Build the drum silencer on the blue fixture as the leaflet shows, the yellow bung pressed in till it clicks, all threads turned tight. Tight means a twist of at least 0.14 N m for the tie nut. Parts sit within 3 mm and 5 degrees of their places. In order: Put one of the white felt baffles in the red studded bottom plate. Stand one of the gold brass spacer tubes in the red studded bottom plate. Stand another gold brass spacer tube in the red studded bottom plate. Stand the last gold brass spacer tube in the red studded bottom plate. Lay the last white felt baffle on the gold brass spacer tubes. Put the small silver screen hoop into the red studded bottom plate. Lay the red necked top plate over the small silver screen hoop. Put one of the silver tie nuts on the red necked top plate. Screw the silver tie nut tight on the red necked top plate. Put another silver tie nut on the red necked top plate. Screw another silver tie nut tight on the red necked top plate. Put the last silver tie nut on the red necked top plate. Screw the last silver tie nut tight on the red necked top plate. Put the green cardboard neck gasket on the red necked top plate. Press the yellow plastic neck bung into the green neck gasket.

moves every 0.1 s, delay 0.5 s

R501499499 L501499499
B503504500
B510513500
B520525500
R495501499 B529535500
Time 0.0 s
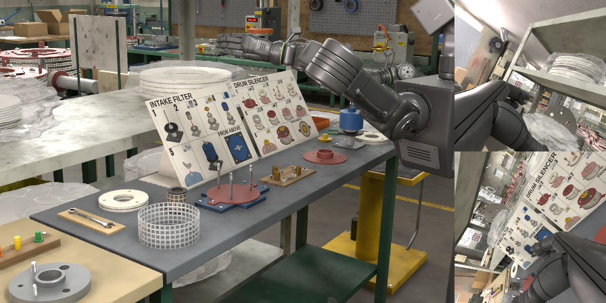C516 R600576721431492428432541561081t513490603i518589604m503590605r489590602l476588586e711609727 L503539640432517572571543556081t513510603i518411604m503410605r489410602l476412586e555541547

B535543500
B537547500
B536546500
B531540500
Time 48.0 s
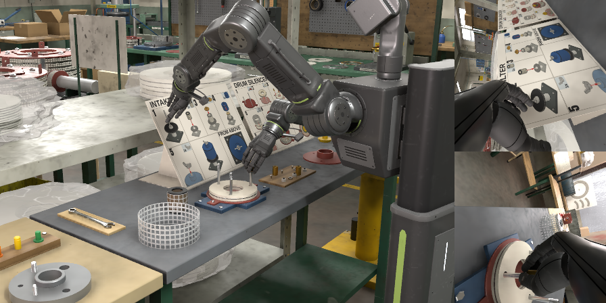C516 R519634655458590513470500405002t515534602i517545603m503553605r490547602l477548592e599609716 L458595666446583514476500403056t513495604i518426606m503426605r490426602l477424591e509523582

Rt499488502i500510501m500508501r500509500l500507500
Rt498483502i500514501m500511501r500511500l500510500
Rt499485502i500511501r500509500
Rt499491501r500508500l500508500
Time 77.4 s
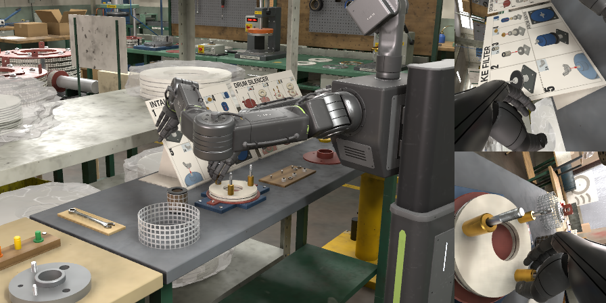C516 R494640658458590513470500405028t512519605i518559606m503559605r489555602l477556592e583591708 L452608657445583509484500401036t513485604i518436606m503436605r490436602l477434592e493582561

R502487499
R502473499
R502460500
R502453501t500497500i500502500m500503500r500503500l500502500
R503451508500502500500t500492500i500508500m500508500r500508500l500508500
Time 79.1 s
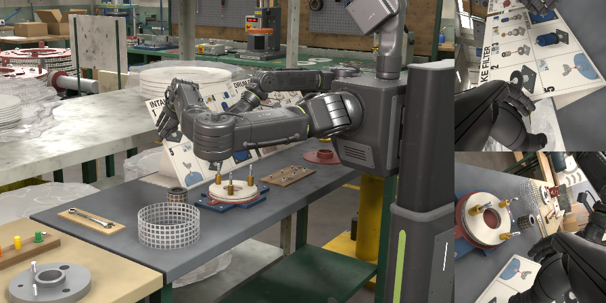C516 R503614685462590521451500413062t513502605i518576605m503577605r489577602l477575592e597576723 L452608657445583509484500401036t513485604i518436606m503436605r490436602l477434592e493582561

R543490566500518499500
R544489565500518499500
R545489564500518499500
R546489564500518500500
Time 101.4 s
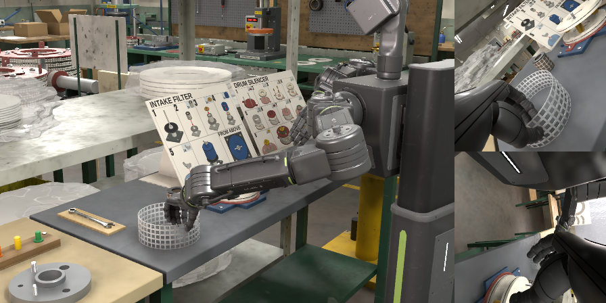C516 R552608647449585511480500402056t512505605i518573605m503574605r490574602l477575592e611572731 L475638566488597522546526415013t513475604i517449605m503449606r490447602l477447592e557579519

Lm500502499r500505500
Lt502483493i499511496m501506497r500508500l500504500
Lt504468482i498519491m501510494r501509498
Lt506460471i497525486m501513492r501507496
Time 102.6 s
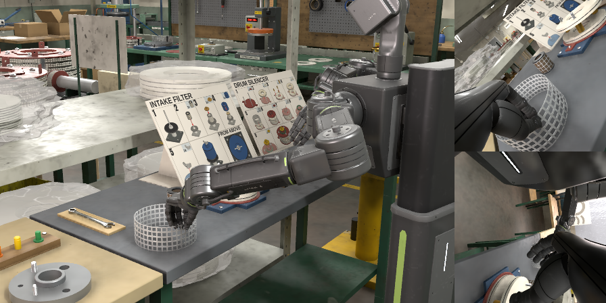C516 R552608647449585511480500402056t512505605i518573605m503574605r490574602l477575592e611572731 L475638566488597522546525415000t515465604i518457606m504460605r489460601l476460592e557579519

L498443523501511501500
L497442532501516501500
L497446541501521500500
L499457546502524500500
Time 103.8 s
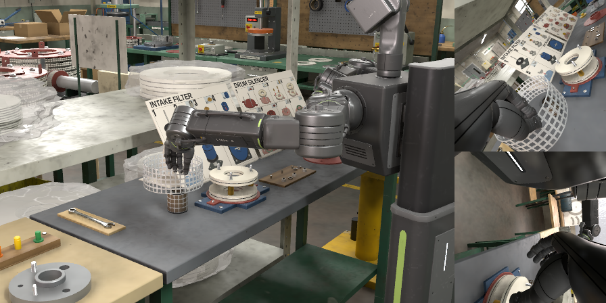C516 R552608647449585511480500402056t512505605i518573605m503574605r490574602l477575592e611572731 L473609586496596527515527405000t515465604i518457606m503460605r490460601l477460592e543570521

L517491546502526500500
L519494545502526500500
L521497544502526499500
L523502543502527499500
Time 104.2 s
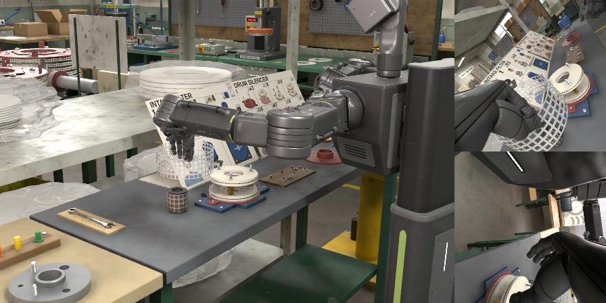C516 R552608647449585511480500402056t512505605i518573605m503574605r490574602l477575592e611572731 L475605601504596528488528405000t515465604i518457606m503460605r490460601l477460592e529571526

L525508542502527499500
L525515539502525499500
L523520533502522499500t500463474m502511493
L518525525502516500500e480510524
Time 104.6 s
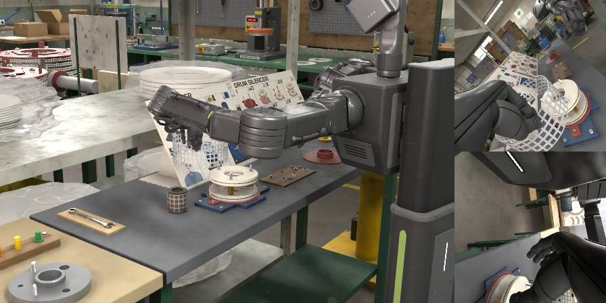C516 R552608647449585511480500402056t512505605i518573605m503574605r490574602l477575592e611572731 L480603615512596527463529412000t515466604i518457606m503460605r490460601l477460592e516573533

L512528515501510500500
L507525507
hold
hold
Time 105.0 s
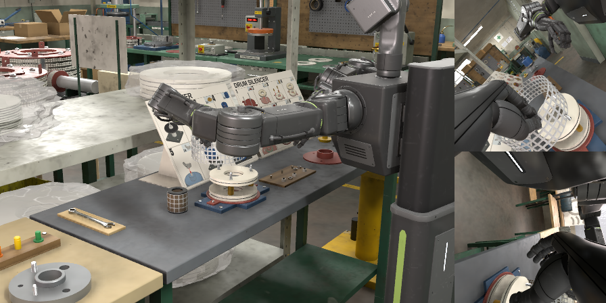C516 R552608647449585511480500402056t512505605i518573605m503574605r490574602l477575592e611572731 L487605628520595524440531426000t515466604i518457606m503460605r490460601l477460592e505574543

hold
hold
hold
L506500498499500501500
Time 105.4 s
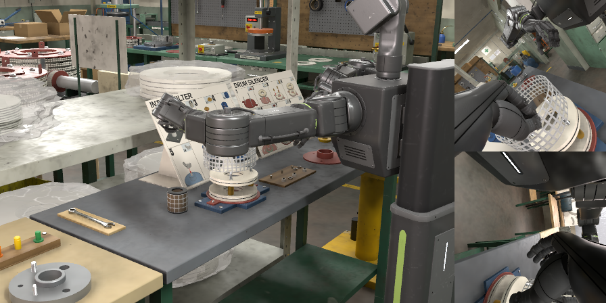C516 R552608647449585511480500402056t512505605i518573605m503574605r490574602l477575592e611572731 L491613635524595521430532436000t514466604i518457606m503460605r490460602l477460592e500577549

L510501496498500503500t499463475
L511501496
hold
hold
hold
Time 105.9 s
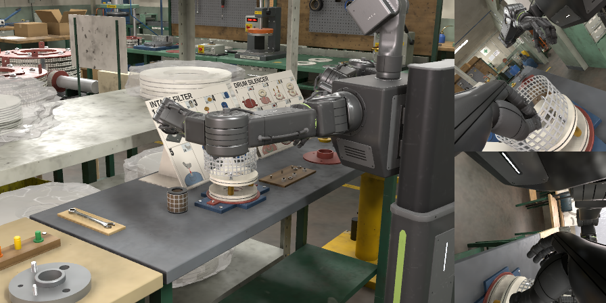C516 R552608647449585511480500402056t512505605i518573605m503574605r490574602l477575592e611572731 L492615635524595521430532436000t514466604i518457606m503460605r490460602l477460592e500577549

hold
L502503500499500500500
L502507500
L502511500
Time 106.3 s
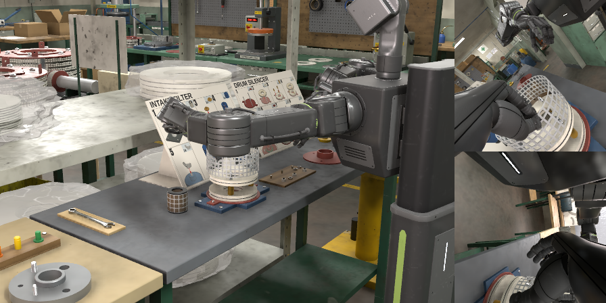C516 R552608647449585511480500402056t512505605i518573605m503574605r490574602l477575592e611572731 L494616634522596520429529436000t514466604i518457606m503460605r490460602l477460592e501577548

L502512500
L502514500
L502516500
L501519500
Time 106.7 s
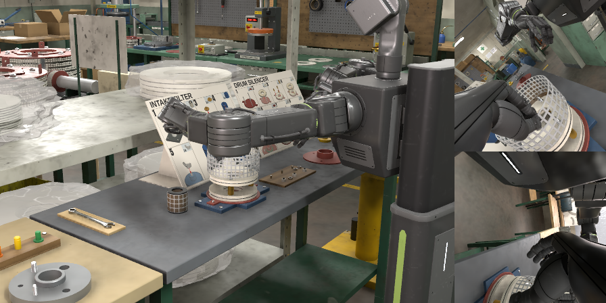C516 R552608647449585511480500402056t512505605i518573605m503574605r490574602l477575592e611572731 L494616634521596519429529436000t514466604i518457606m503460605r490460602l477460592e501577548

L501520500
L501520500
L502519499t498463475r501505497
L502516499
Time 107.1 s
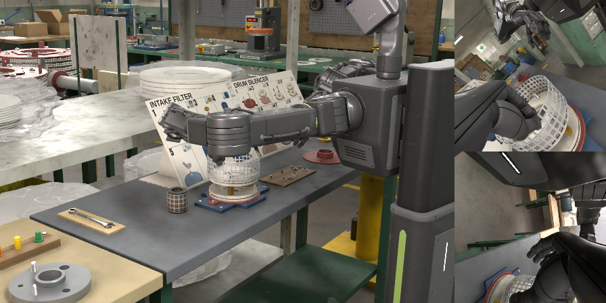C516 R552608647449585511480500402056t512505605i518573605m503574605r490574602l477575592e611572731 L494620634522596518429528435000t514466604i518457606m503460605r490460602l477460592e501577548

L502513499
L501508500
L501504500
hold
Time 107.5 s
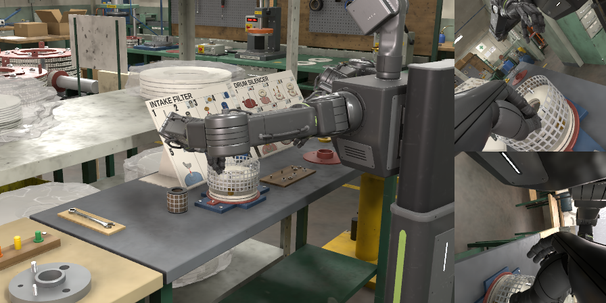C516 R552608647449585511480500402056t512505605i518573605m503574605r490574602l477575592e611572731 L494627634522596518429528435000t514466604i518457606m503460605r490460602l477460592e500578549

hold
hold
hold
L502500500499500500500t499470484i498522489m501508496r500503498
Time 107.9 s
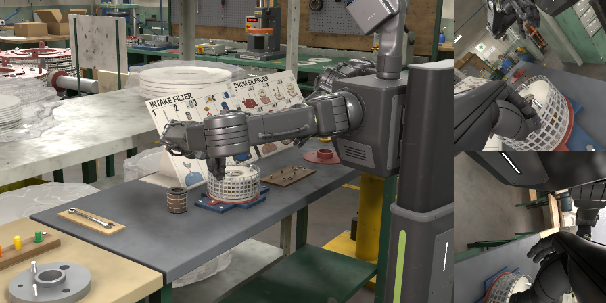C516 R552608647449585511480500402056t512505605i518573605m503574605r490574602l477575592e611572731 L494631634522596519429528435000t514466604i518457606m503460605r490460601l477460592e500578549

Lt498489496i499508497m500503499r500501499
Lt500501500i500499500m500499500r500499500l500499500
Lm501498500r500498500l500498500
Lt500501499i500498500m500497500r500498500l500497500
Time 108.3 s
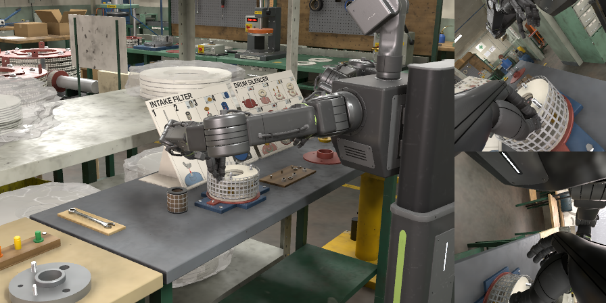C516 R552608647449585511480500402056t512505605i518573605m503574605r490574602l477575592e611572731 L494631634521596519429528435000t514466604i518457606m503460605r490460601l477460592e500578549

Lt499501499i500498500m500497500r500497500l500497500
Lt499504500i500493500m500491501r500493501l500493500
Lt498508500i500489500m500488501r500491501l500487500
Lt499506500i500492499m500486501r500492501l500490500
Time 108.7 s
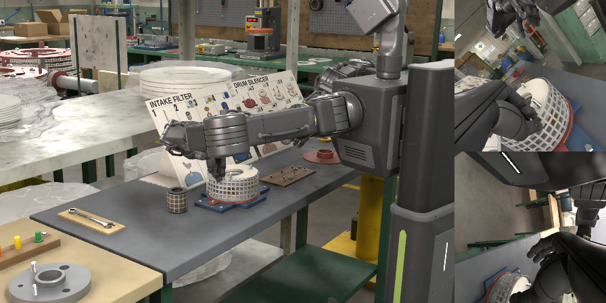C516 R552608647449585511480500402056t512505605i518573605m503574605r490574602l477575592e611572731 L494631633521596518429528435000t515469605i517456606m503460605r490460601l477459592e500578549

Lt499501500i500498499r500495500
L501499500m500499500
hold
Li500501500m500503500
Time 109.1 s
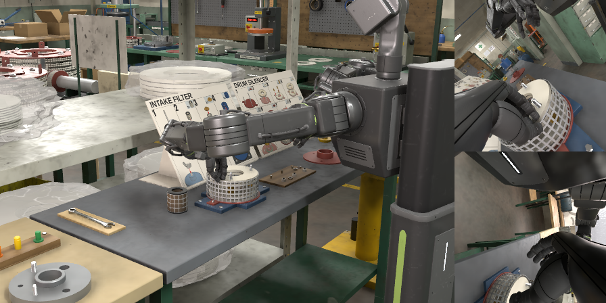C516 R552608647449585511480500402056t512505605i518573605m503574605r490574602l477575592e611572731 L494631633522596518429528435006t514472604i517451606m503455604r490454602l477453592e500578549

hold
hold
L501489500
L501479500
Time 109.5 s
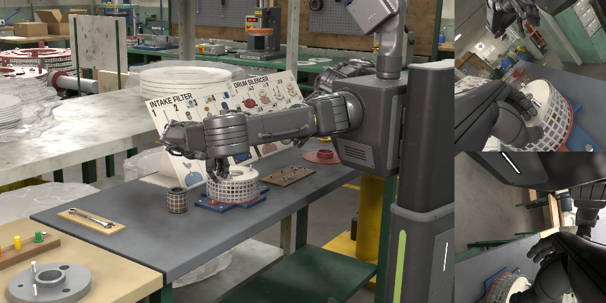C516 R552608647449585511480500402056t512505605i518573605m503574605r490574602l477575592e611572731 L494631634522596518429528435016t513475604i517447605m503445605r490448602l477445592e500578550

L501468500
L502463500
L502464500
L501469499
L501479500
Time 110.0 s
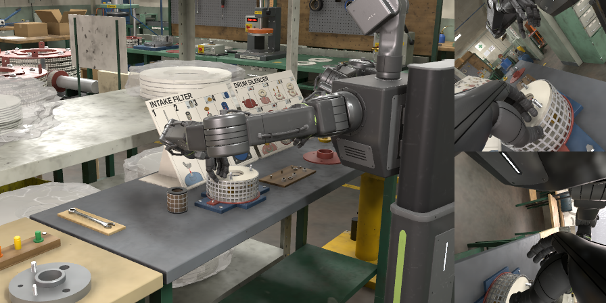C516 R552608647449585511480500402056t512505605i518573605m503574605r490574602l477575592e611572731 L494630634522596518429528435014t513474604i517447605m503447605r490447602l477445592e500578550

hold
hold
hold
hold
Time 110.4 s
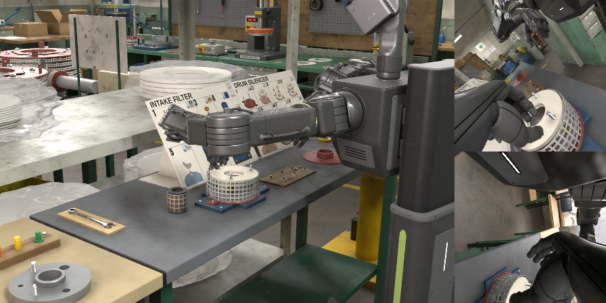C516 R552608647449585511480500402056t512505605i518573605m503574605r490574602l477575592e611572731 L494620634521596518429528435014t513474604i517447605m503447605r490447602l477445592e501577548

R499500511500502501500t500497500i500504500m500503500r500504500l500503499
R496501524500504501500t500491500i500509500m500509500r500509500l500508497
R493502542500508501500t500489500m500511500r500509500l500509496
R492503556500510500500i500508500r500508500e542505515
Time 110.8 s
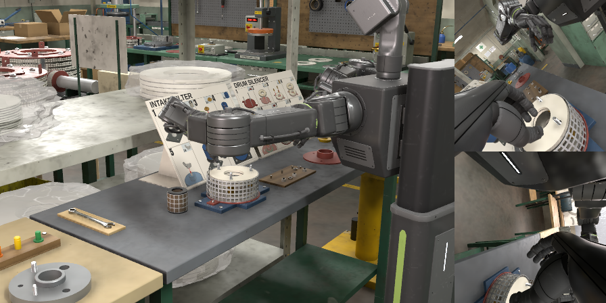C516 R552608647449585511480500402056t512505605i518573605m503574605r490574602l477575592e611572731 L494616634521596518429528435014t513474604i517447605m503447605r490447602l477445592e501577548

R494504566500512500500e550504515
R496505571500513500500
R500507573500514501500 L501499499
R504508574501514501500
R509510573501514501500
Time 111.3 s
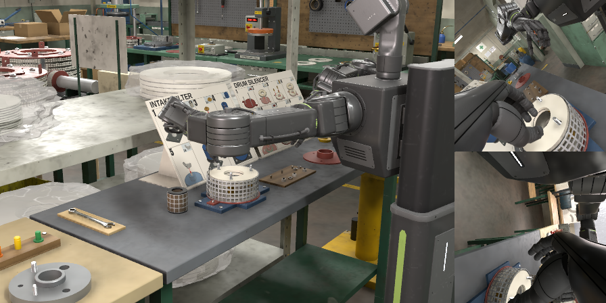C516 R550608653449585512477500403072t512496605i518581606m503582606r489582602l477582589e616573733 L494616634522596518429528435014t513474604i517447605m503447605r490447602l477445592e501577548

R514511573501513500500
R518513572501513500500
R522515571501513500500
R525517568501513500500
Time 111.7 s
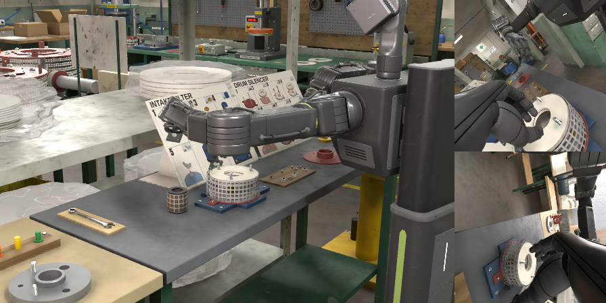C516 R548609674451585518464500407080t512493604i518586605m503585605r489586602l477584588e631575737 L494616634522596518429528435014t513474604i517447605m503447605r490447602l477445592e501577548

R529519567501513500500e549505491
R533521564501513500500
R536522563500513500500
R539524560500513500500
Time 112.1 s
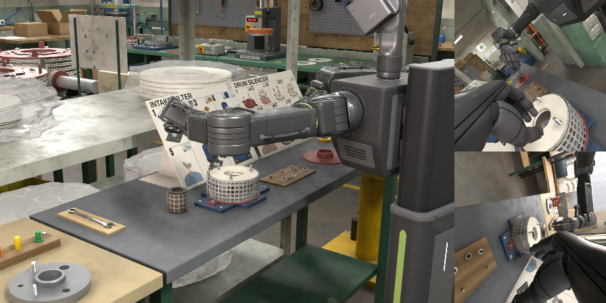C516 R551613696453585525452500412080t512493604i518586605m503585605r489586602l477584588e648578738 L494616634522596518429528435014t513474604i517447605m503447605r490447602l477445592e501577548

R541525558501512500500
R544526555501512500500
R547526552501512500500
R548526548501511500500
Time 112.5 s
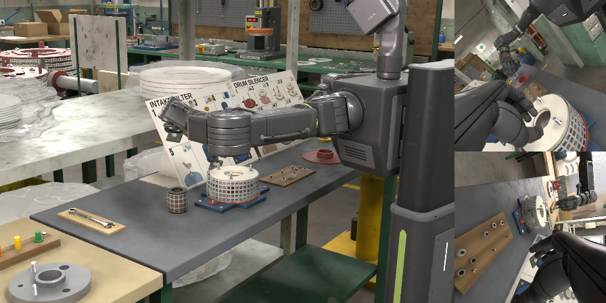C516 R559618717457584532441500420080t512493604i518586605m503585605r489586602l477584588e663581736 L494616634522596518429528435014t513474604i517447605m503447605r490447602l477445592e501577548

R547525543501511500500
R540521535501509500500
R532516526501507500500
R521510516
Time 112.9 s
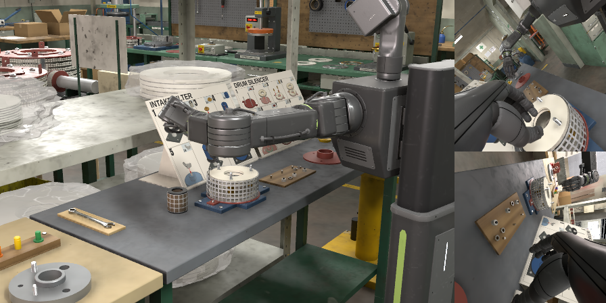C516 R571626735461584537431499428080t512493604i518586605m503585605r489586602l477584588e676583731 L494616634522596518429528435014t513474604i517447605m503447605r490447602l477445592e501577548

hold
R505502503500501499500
hold
hold
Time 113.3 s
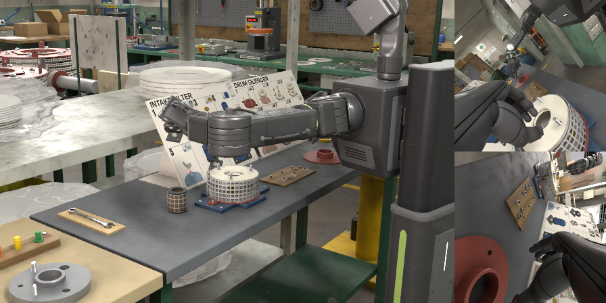C516 R583633748464584541424499435080t512493604i518586605m503585605r489586602l477584588e686584725 L494616634522596518429528435014t513474604i517447605m503447605r490447602l477445592e501577548

hold
hold
hold
R500499499
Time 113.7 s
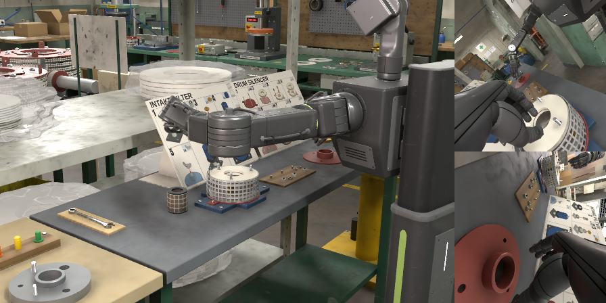C516 R590636754466584543421500439080t512493604i518586605m503585605r489586602l477584588e689584724 L494616634521596518429528435014t513474604i517447605m503447605r490447602l477445592e501577548

hold
hold
R500500499
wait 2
R500510499e497500502
R501520499e497502502
R501526499e495503503
R501525499
R501521499
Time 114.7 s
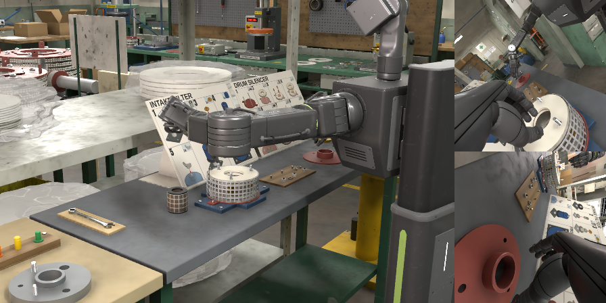C516 R590636754467584543421500439080t512493604i518586605m503585605r489586602l477584588e688584724 L494616634521596518429528435014t513474604i517447605m503447605r490447602l477445592e501577548

R501518499
hold
hold
hold
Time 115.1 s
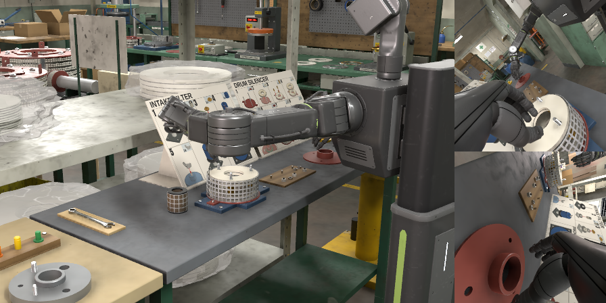C516 R589640753467584543421500439080t512493604i518586605m503585605r489586602l477584588e688584724 L494616634521596518429528435014t513474604i517447605m503447605r490447602l477445592e501577548

hold
Rt500503500i500499500m500498500r500497500l500498501
Rt500505500i500497500m500496500r500495500l500496502
Rt500505500i500497500m500495500r500495500l500496502
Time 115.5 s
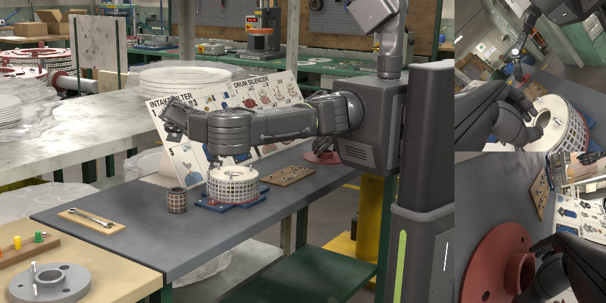C516 R590647753467584543421500439080t512493604i518586605m503585605r489586602l477584588e686586725 L494616634521596518429528435014t513474604i517447605m503447605r490447602l477445592e501577548

Rt500504500i500496500m500495500r500495500l500496502
Rt500504500i500496500m500495500r500495500l500496502
Rt500504500i500496500m500495500r500495500l500496502
Rt500504500i500497500m500495500r500495500l500496501
Rt500504500i500497500m500495500r500495500l500495501
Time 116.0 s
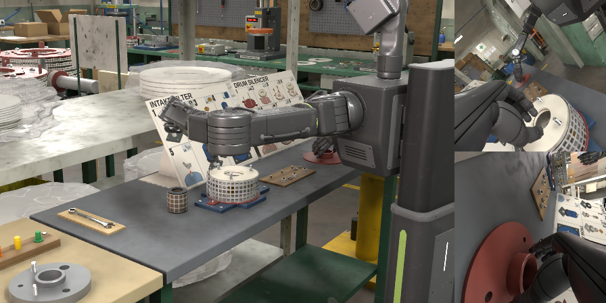C516 R590648753467584543421500439075t512496605i518584606m503583605r490583602l477582589e686586725 L494616634521596518429528435014t513474604i517447605m503447605r490447602l477445592e501577548

Rt500504500i500496500m500495500r500495500l500496500
Rt500504500m500500499r500495500l499499499
Rt500499500i500496500r500495500l499501499
Rr500495500l499502498
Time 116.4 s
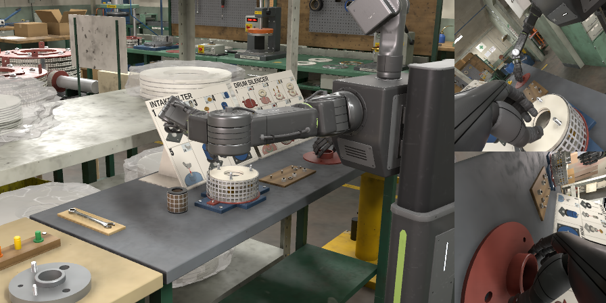C516 R590648753467584543421500439064t513502605i518578606m503577605r490577602l477577591e686586725 L494616634521596518429528435014t513474604i517447605m503447605r490447602l477445592e501577548

Rt500508500m500498500r500501500l499503498
Rt502527497i499488500m500493500r500502500
R501500500t503542489i499479497m500488499
Rt504545485i499475496m500486498
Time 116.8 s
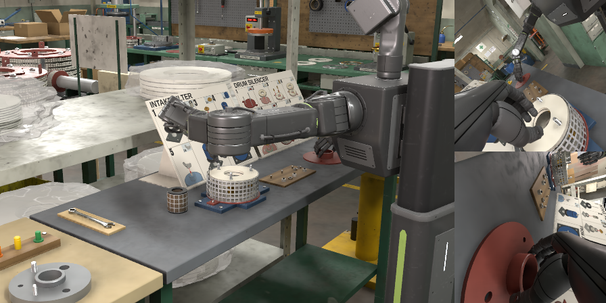C516 R590648753467584543421500439057t513505605i518574606m503574605r490570602l478568593e686586725 L494616634521596518429528435014t513474604i517447605m503447605r490447602l477445592e501577548

Rt505545484i499473495m501484497r500499500l500499500
Rr500498500l500498500
hold
hold
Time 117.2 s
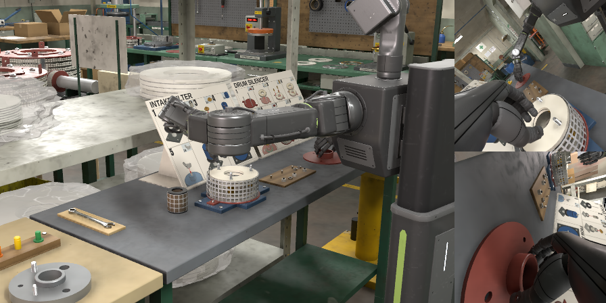C516 R590648753467584543421500439055t512506605i518573606m503574605r490569602l477570592e686586725 L494616634521596518429528435014t513474604i517447605m503447605r490447602l477445592e501577548

hold
R500492498 L498497497501497503500
R498483498 L495495495501493505500
R492473494 L491492492501487508500
R483464488500499501500 L489491490500483510500
R469460477501498501500t500543485i500471495m500483497 L487489488500480512500
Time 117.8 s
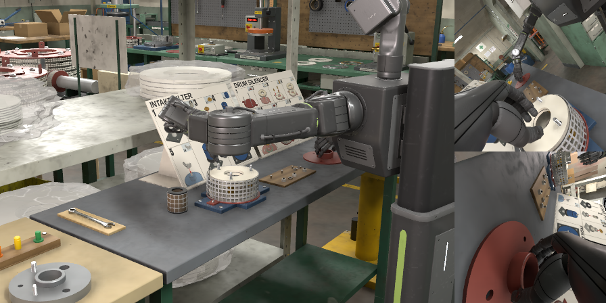C516 R590648754467584543421500439052t512509605i517573605m503574605r490567602l477569591e686586725 L494616634521596518429528435014t513474604i517447605m503447605r490447602l477445592e501577548

R456463467500497501500 L485489487500479513500
R447467459500496500500 L484490486500478514500
R443470454500495500500e455497523 L484491486500478514500
R443473451500495500500e452498522 L485491486499478514500
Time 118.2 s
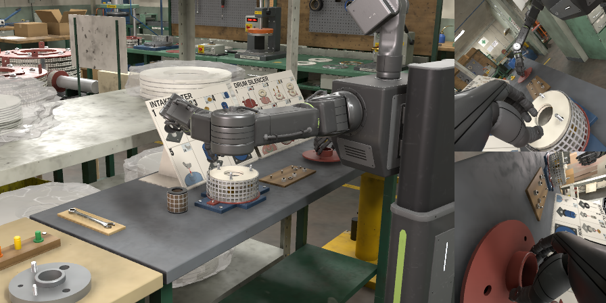C516 R588644753467584543421500439052t516509605i517574605m503574605r490567602l477569591e687585725 L492614633515597519433524430014t513474604i517447605m503447605r490447602l477445592e503576546

R444474449501495501500e447496521 L486492485499478514500e522493484
R445476447500495501500e443498518 L486493485499478514500
R446478445500495501500e439498515 L486494485499478514500
R447480443500495501500e436497512 L486495484499478514500e522490487
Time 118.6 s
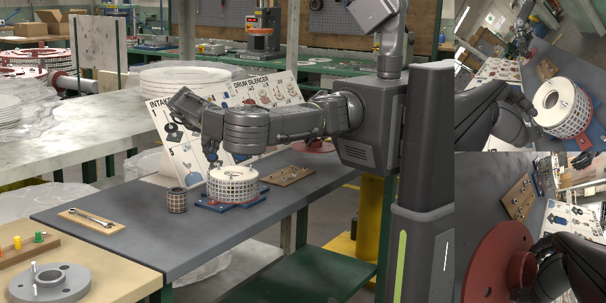C516 R575634744466584542423500437052t514509605i519574606m503574605r490567602l477569591e681584729 L487611629497598520448516416014t513474604i517447605m503447605r490447602l477445592e509573539

R449481441500496501500e434497508 L486495484498478514500
R450482440500496501500e432496504 L486497484498478514500
R451482440500496501500e430496499 L487497484497478514500
R452482439500495501500t500543485m501483497e430497494 L488498484498478513500
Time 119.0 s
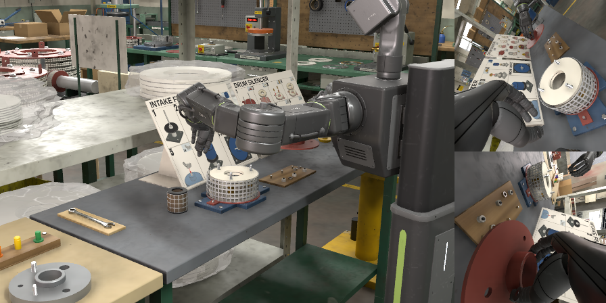C516 R560628731464584541426501433052t514509605i519574606m503574605r490567602l477569591e665584735 L482610626481597517464509407014t513474604i517447605m503447605r490447602l477445592e517571533

R454483438500495501500e430496489 L489498485498480512500
R456482436e429495483 L491498487498483511500
R458483434500496501500e430494478 L494498490498487509500
R459484433500496501500e433494474 L496498493
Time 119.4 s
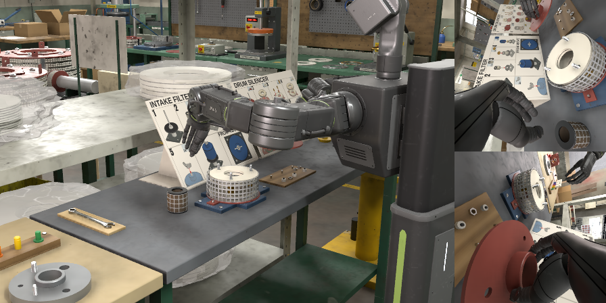C516 R541622712462584539429501430052t514509605i519574606m503574605r490567602l477569591e645583738 L476608620462592507489503401014t513474604i517447605m503447605r490447602l477445592e523568529

R461487432500496501500e434494468
R464493431500496501500e439498465
R467499430500496501500e442502461
R471507431500496501500e447504459
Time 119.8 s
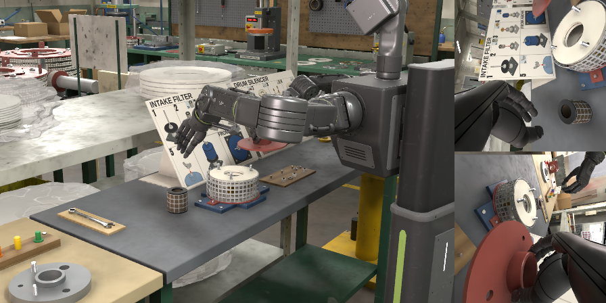C516 R527618693461584537432501427052t512509604i520574606m504574605r490567602l477569591e624582736 L472608615451587495510500400014t513474604i517447605m503447605r490447602l477445592e528564528

R475511435500496501500e453508459 Le499501501
R481513445t504543485i497471495m500482496e463510463 L502499500
R487512457e474508472
R494509473
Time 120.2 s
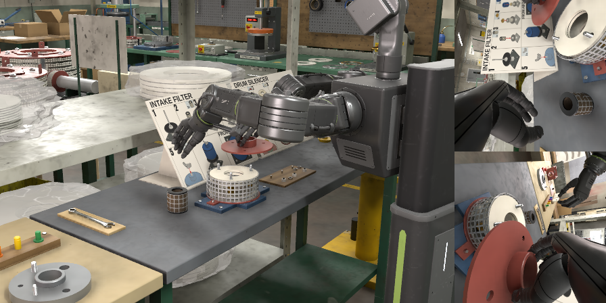C516 R514615672459584536435501424052t512509604i520574606m504574605r490567602l477569591e603580727 L471608614448585492515500401014t513474604i517447605m503447605r490447602l477445592e528564528

R498505486500499501500
R501500495
hold
hold
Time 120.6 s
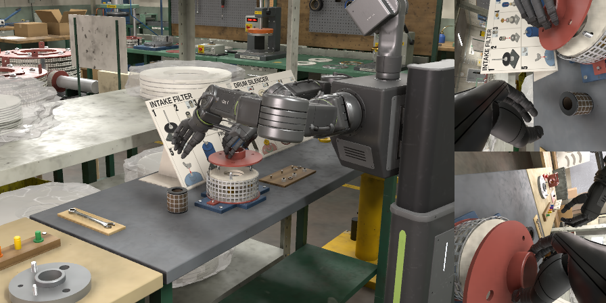C516 R506618653458584534438501422052t512509604i519574606m504574605r490567602l477569591e588582715 L471608614448585492515500401014t513474604i517447605m503447605r490447602l477445592e528563528

hold
hold
hold
R503497500
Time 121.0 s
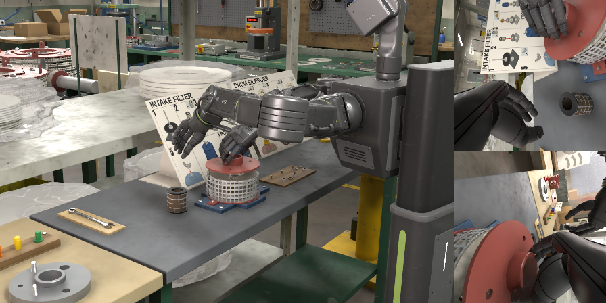C516 R504621648457584534438501421052t513509605i519574606m504574605r490567602l477569591e584584710 L471608614448585492515500401014t513474604i517447605m503447605r490447602l477445592e528564528

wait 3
R503498502499500501500
R504500504499500502500
R504502504
R504504503
R503505501
R503505500
hold
